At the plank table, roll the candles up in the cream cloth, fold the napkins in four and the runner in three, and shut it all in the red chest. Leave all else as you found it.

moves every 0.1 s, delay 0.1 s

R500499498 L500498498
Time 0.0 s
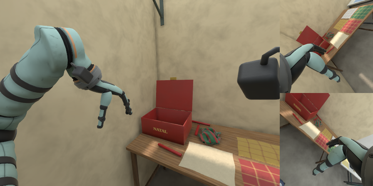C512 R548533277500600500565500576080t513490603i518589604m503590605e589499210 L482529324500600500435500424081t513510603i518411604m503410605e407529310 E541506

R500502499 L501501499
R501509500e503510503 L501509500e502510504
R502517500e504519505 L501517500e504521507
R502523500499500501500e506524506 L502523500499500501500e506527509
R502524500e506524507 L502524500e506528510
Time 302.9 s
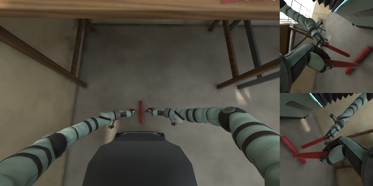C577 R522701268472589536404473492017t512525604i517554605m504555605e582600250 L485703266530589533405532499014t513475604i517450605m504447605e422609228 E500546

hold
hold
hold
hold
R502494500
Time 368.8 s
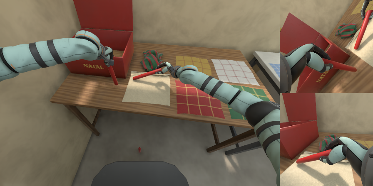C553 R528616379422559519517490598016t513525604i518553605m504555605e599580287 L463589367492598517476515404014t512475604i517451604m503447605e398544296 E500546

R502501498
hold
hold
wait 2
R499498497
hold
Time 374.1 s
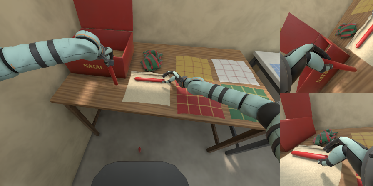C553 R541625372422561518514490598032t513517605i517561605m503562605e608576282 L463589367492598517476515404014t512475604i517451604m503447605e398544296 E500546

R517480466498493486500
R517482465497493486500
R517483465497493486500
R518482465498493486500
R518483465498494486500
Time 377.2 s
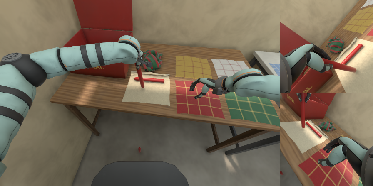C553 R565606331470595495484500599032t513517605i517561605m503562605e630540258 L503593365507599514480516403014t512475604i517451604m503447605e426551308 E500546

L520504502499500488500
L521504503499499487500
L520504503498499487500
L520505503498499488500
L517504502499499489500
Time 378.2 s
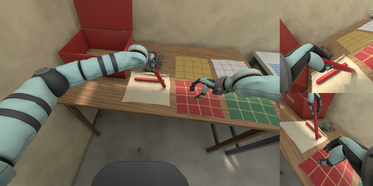C553 R565606331470595495484500599032t513517605i517561605m503562605e630540258 L521600368539592509487515402014t512475604i517451604m503447605e434562307 E500546

L494505499500500496500
L485508500499500490500
L480511501498500486500
L479513502498500484500t499487496i500501500m501510496
L480513502498500484500t499489497i501500500m501509496
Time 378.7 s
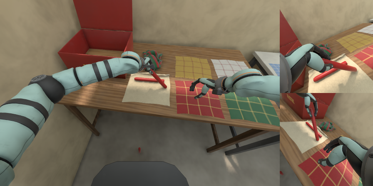C553 R565606331470595495484500599032t513517605i517561605m503562605e630540258 L516605369553584507489515402014t512475604i517451604m503447605e424570303 E500546

L481514501498500485500t499487496i500501500m501510496
L482515501498500485500t499490497i500500499m501509496
L484516500498500484500
L485516501498500485500
L487516500498500486500t499489497i500501500
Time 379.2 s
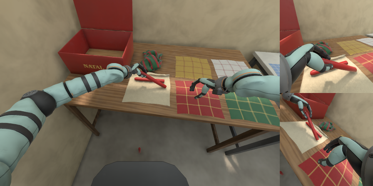C553 R566606331470595495484500599032t513517605i517561605m503562605e630540258 L507613370576565504494513401015t512476604i518451604m504446605e416579297 E500546

L490512500499500490500t499490497
L495504500500500495500
L498499499t500490497
hold
hold
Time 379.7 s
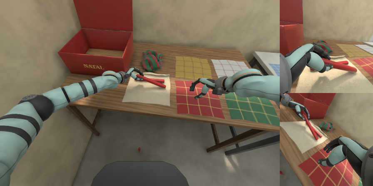C553 R566606331470595495484500599032t513517605i517561605m503562605e630540258 L504617371583556503495513401015t512476604i518451604m504446605e415580296 E500546

hold
hold
L499498497
hold
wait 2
L497505499500500498500t501491497i500499500m500507497
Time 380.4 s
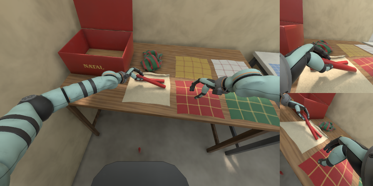C553 R566606331470595495484500599032t513517605i517561605m503562605e630540258 L504617371583556503495513401015t512476604i518451604m504446605e415580296 E500546

L494512500500500497500t501492498m500506498
L493514500t501493498
L493513500500500499500t500494499
L494512499t500495499
L495512499
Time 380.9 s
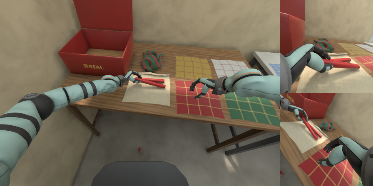C553 R566606331470595495484500599032t513517605i517561605m503562605e630540258 L501625371585553503495512401015t513476604i518450604m503446606e416579297 E500546

L497511499i500499501
L497510499t500495499
L497510499
L498509498
L499508498
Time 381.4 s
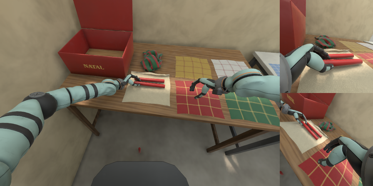C553 R566606331470595495484500599032t513517605i517561605m503562605e630540258 L500632371585553503495512401016t513477604i518449605m503446606e419579298 E500546

L499506499
L499503499
Lt499495499m500505498
L499499498t499494499i499502499
Li499503499m500506498
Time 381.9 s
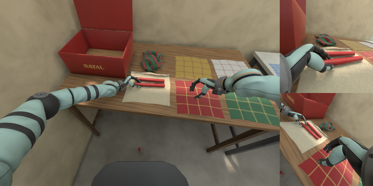C553 R566606331470595495484500599032t513517605i517561605m503562605e630540259 L499634372585553503495513401016t514476604i518448605m503446605e420580298 E500546

Lt499495499i500502499m500505498
Lt500498499i500501500m500502499
L500498498t500501500i501499500m500499500
Lt500502500i500498500m500498500
Lt499502500i500497500m500498500
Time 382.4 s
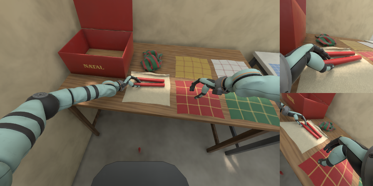C553 R566606331470595495484500599032t513517605i517561605m503562605e630540258 L500634372585553503495512401019t514478604i518447605m503445606e420580298 E500546

Lt500503500i500497500m500497500
Lt499506500i500493500m500494500
Lt499504500i500493500
hold
hold
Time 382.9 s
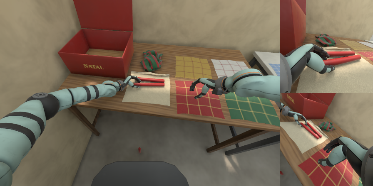C553 R566606331470595495484500599032t513517605i517561605m503562605e630540258 L500634371585553503495512401031t513483604i518439605m503439606e420580298 E500546

hold
hold
hold
L496486498t500505500i500495500m501494500
L492474495t500508500i500492500m501491500
L485469487502502504500
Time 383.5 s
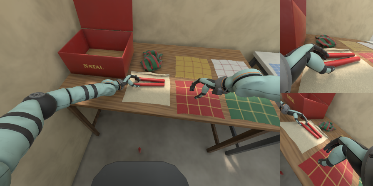C553 R566606331470595495484500599032t513517605i517561605m503562605e630540258 L498629371585553503496512401039t513486604i518435605m504434606e415579297 E500546

L478468478505504508500
L475473471506505509500
L474477468506507510500e463482484
L473479467506507512500e465473486
L474480468507507512500
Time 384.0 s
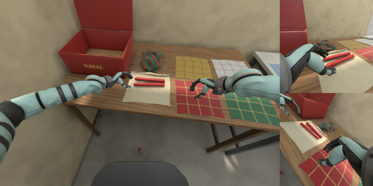C553 R566606331470595495484500599032t513517605i517561605m503562605e630540258 L484615357573568503484521404048t513491604i518431605m504430606e394574286 E500546

L474480467507507511500
L474482468506507511500
L479486474504506509500
L486490482502504506500
L493494490501502503500
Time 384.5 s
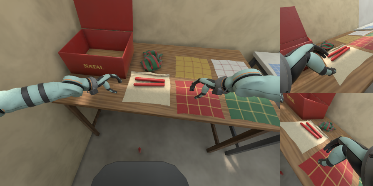C553 R566606331470595495484500599032t513517605i517561605m503562605e630540259 L471608343560580504470527408048t513491604i518431605m504430606e381561277 E500546

hold
hold
hold
B500499500
B498493500
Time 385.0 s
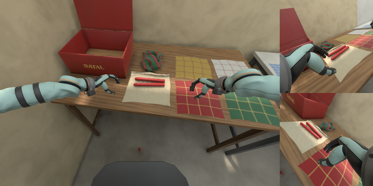C553 R566606331470595495484500599032t513517605i517561605m503562605e630540259 L471607342559581504469527409048t513491604i518431605m504430606e380560277 E500546

B494481500
B491468500
B488457500
B485449500
B483445500
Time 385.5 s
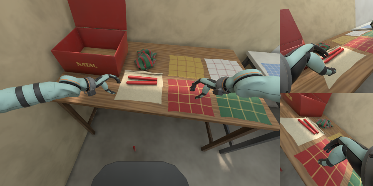C553 R566606331470595495484500599032t513517605i517561605m503562605e631540258 L471607342559581504469527409048t513491604i518431605m504430606e381560276 E500546

B483444501
B484447501
B486453500
B488462500
B492474500
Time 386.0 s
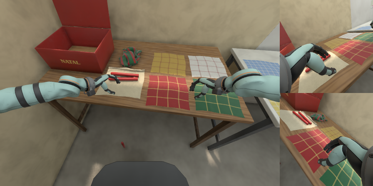C553 R565606332470595495484500599032t513517605i517561605m503562605e628540259 L470607343559581504469527409048t513491604i518431605m504430606e379560277 E500546

B496487500
hold
hold
hold
hold
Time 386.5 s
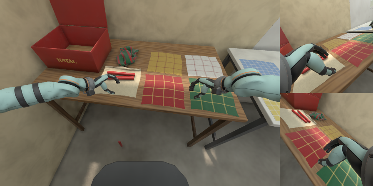C553 R566606331471595495484500599032t513517605i517561605m503562605e631540259 L471608342559580504469527409048t513491604i518431605m504430606e381560276 E500546

hold
hold
hold
hold
hold
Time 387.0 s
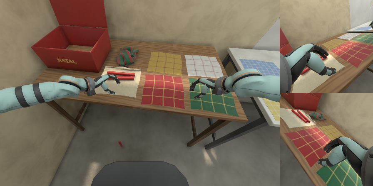C553 R566606331470595495484500599032t513517605i517561605m503562605e630540259 L471607342559581504469527409048t513491604i518431605m504430606e380560277 E500546

L493500492502502504500
L485501484504504508500
L479502478506505510500
L476504475507506511500
L474504474507506512500
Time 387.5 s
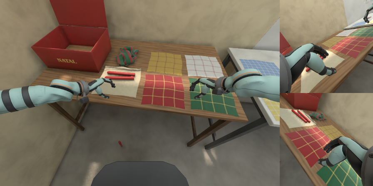C553 R566606331470595495484500599032t513517605i517561605m503562605e630540259 L462609334547588507459529414048t513491604i518431605m504430606e375554269 E500546

L474504474507507513500
L475505474506507513500
L477507475506506513500
L479511477507506513500
L482516480507507513500
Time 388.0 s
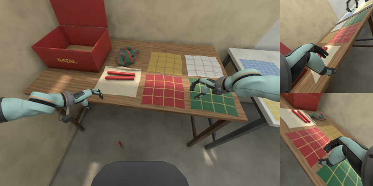C553 R566606332470595495484500599032t513517605i517561605m503562605e630540259 L447614321526595516442528424048t513491604i518431605m504430606e369547257 E500546

L486525483506506512500
L490533487506505511500
L495539491505505510500
L500542495505505509500
L502543497505504509500
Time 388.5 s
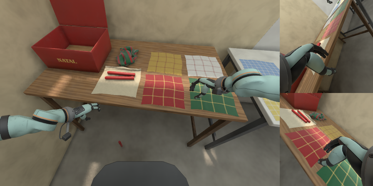C553 R566606332470595495484500599032t513517605i517561605m503562605e630540259 L443633316508596525429523434048t513491604i518431605m504430606e369560254 E500546

L503542498504504509500
L503542498504504508500e511534504
L503542497505503508500e512534501
L503542498505503509500e514535499
L503542498505504508500e516535497
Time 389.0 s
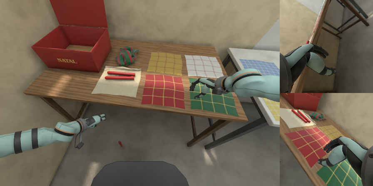C553 R566606332470595495484500599032t513517605i517561605m503562605e630540259 L444658316495594533421516441048t513491604i518431605m504430606e375580255 E500546

L503542498505504508500
L503542498505504509500
L503542498504504508500
L503541498504503508500
L502532498504503506500
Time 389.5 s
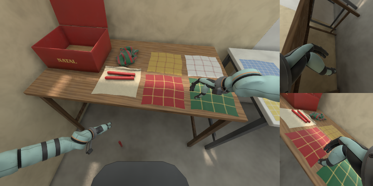C553 R566606332470595495484500599032t513517605i517561605m503562605e630540259 L445683315484589542414508449048t513491604i518431605m504430606e387598251 E500546

L501520498502502504500
L501510498
hold
hold
L499498500501500500500
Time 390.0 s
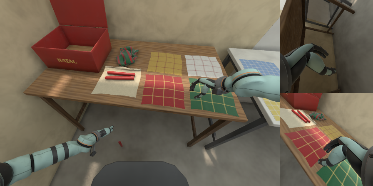C553 R566606332470595495484500599032t513517605i517561605m503562605e630540259 L445689315481588544413506451048t513491604i518431605m504430606e390603249 E500546

hold
hold
L500499499
hold
L500499500
hold
L500499500
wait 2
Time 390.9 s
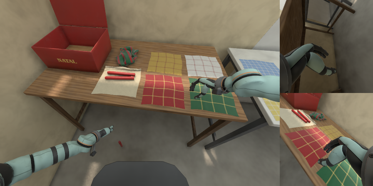C553 R566606332470595495484500599032t513517605i517561605m503562605e630540259 L445689315481588544413507451048t513491604i518431605m504430606e391603249 E500546

L500499499
R500498499 L500500499
L500502499
Re500502500 L500504499e500507499
R499498499e501504500 L500505499e499510498
Re501505499 L499507499e499511498
Re501504499 L499508500500500500500e500512498
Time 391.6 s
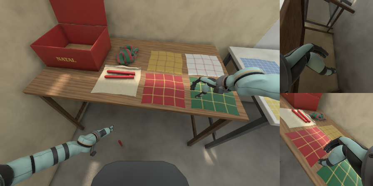C554 R566603330470595495484500599032t513517605i517561605m503562605e630538257 L445689314481588544413507451048t513491604i518431605m504430606e391604247 E500546

R500497499e501505499 L500510499e500514498
Re501506498 L501511499e499516499
Re501506498 L500513499500500500500e499517499
Re501507498 L499515499e499519499
Re501508498 L500515500e499520499
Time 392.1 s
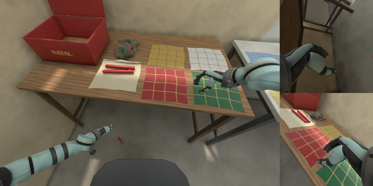C556 R566594326470595496484500599032t513517605i517561605m503562605e631533252 L445688309481588544413506451048t513491604i518431605m504430606e390605241 E500546

Re500510497 L500517499e499522499
Re500511497 L499518499e498523499
Re500512497 L500519499500500500500e498524499
R500497498e500513496 L500519500e499524499
Re499513497 L500520500e500524499
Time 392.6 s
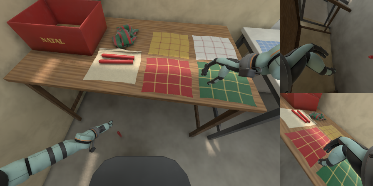C559 R566580318470595496484500599032t513517605i517561605m503562605e631525242 L445685301481588543413506451048t513491604i518431605m504430606e390604233 E500546

Re499513498 L500520499e500524499
Re499515498 L500521499e500525498
Re498516498 L500521500e500525498
Re498517499 L500521499e500525499
Re498518499 L500519499e499524499
